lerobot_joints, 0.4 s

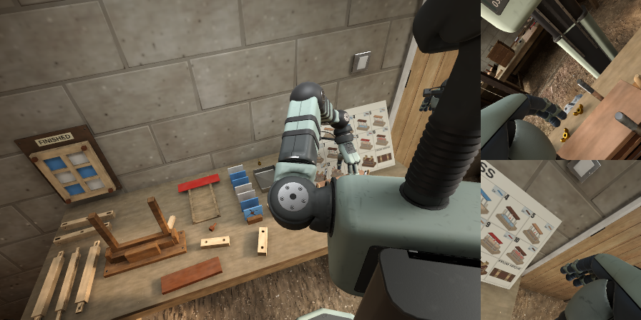R joints 146 28 39 96 47 -12 -25, 578 -209 326, 1 0 -100, 100 0 1, 81, tips 13 -10 103, 18 89 104, 3 90 105, -11 90 102. L joints 118 -2 17 75 -30 -70 -112, 457 42 148, 0 0 -100, 87 49 -1, 58, tips 13 -3 105, 20 -74 106, 6 -74 105, -8 -36 47. Torso joints 749. Base. Camera -283 197 779, 75 25 -61, 23 -97 -12
{"right_j1.pos": 145.9, "right_j2.pos": 28.4, "right_j3.pos": 39.3, "right_j4.pos": 96.5, "right_j5.pos": 47.1, "right_j6.pos": -11.6, "right_j7.pos": -24.7, "right_grip.pos": 100, "right_thumb_x.pos": 12.5, "right_thumb_y.pos": -10.3, "right_thumb_z.pos": 103.3, "right_index_x.pos": 17.8, "right_index_y.pos": 89.0, "right_index_z.pos": 104.3, "right_middle_x.pos": 3.3, "right_middle_y.pos": 89.6, "right_middle_z.pos": 105.3, "right_ring_x.pos": -10.6, "right_ring_y.pos": 89.9, "right_ring_z.pos": 102.2, "left_j1.pos": 118.2, "left_j2.pos": -1.7, "left_j3.pos": 17.2, "left_j4.pos": 75.2, "left_j5.pos": -29.9, "left_j6.pos": -69.9, "left_j7.pos": -111.8, "left_grip.pos": 73, "left_thumb_x.pos": 12.8, "left_thumb_y.pos": -3.3, "left_thumb_z.pos": 104.6, "left_index_x.pos": 20.1, "left_index_y.pos": -74.4, "left_index_z.pos": 105.6, "left_middle_x.pos": 5.7, "left_middle_y.pos": -74.3, "left_middle_z.pos": 105.1, "left_ring_x.pos": -8.4, "left_ring_y.pos": -35.6, "left_ring_z.pos": 47.1, "t1.pos": 748.6, "forward.pos": 0.0, "left.pos": 0.0, "turn_left.pos": 0.0}

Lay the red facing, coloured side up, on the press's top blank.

{"right_j1.pos": 145.8, "right_j2.pos": 28.3, "right_j3.pos": 39.3, "right_j4.pos": 96.4, "right_j5.pos": 47.1, "right_j6.pos": -11.7, "right_j7.pos": -24.7, "right_grip.pos": 100, "right_thumb_x.pos": 12.5, "right_thumb_y.pos": -10.3, "right_thumb_z.pos": 103.3, "right_index_x.pos": 17.8, "right_index_y.pos": 89.0, "right_index_z.pos": 104.3, "right_middle_x.pos": 3.3, "right_middle_y.pos": 89.6, "right_middle_z.pos": 105.3, "right_ring_x.pos": -10.6, "right_ring_y.pos": 89.9, "right_ring_z.pos": 102.2, "left_j1.pos": 127.6, "left_j2.pos": 7.0, "left_j3.pos": 15.3, "left_j4.pos": 82.7, "left_j5.pos": -30.4, "left_j6.pos": -71.4, "left_j7.pos": -107.6, "left_grip.pos": 80, "left_thumb_x.pos": 12.8, "left_thumb_y.pos": -1.0, "left_thumb_z.pos": 104.6, "left_index_x.pos": 20.0, "left_index_y.pos": -77.3, "left_index_z.pos": 105.5, "left_middle_x.pos": 5.7, "left_middle_y.pos": -77.2, "left_middle_z.pos": 105.0, "left_ring_x.pos": -8.4, "left_ring_y.pos": -33.7, "left_ring_z.pos": 54.8, "t1.pos": 748.6, "forward.pos": 0.0, "left.pos": 0.0, "turn_left.pos": 0.0}
